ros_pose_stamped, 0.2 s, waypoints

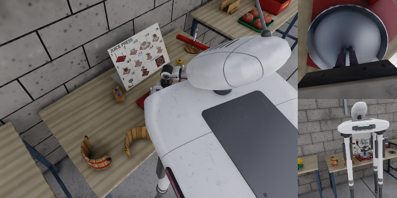R 597 -82 771, -1 -1 -100, -53 -85 1, 12. Base. Camera -71 312 1806, 54 -23 -81, -39 -92 0
pose: {position: {x: 0.5965, y: -0.0824, z: 0.7712}, orientation: {x: 0.961, y: -0.278, z: -0.001, w: 0.007}}
gripper: {position: 0.0115}
base: {forward: 0.0000, left: 0.0000, turn_left: 0.000}

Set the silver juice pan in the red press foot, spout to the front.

pose: {position: {x: 0.5966, y: -0.0824, z: 0.7662}, orientation: {x: 0.960, y: -0.278, z: -0.002, w: 0.008}}
gripper: {position: 0.0000}
base: {forward: 0.0000, left: -0.0001, turn_left: 0.000}
